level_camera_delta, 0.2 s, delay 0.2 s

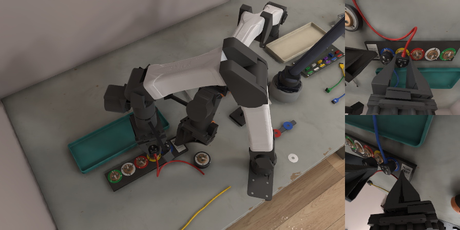R 15 843 485, -30 86 -42, 50 51 70, 0. L -51 817 438, 4 100 0, -94 3 -33, 30. Camera 864, 0 82 57, 100 0 0

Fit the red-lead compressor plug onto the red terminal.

R500500500 L500500500499500504490
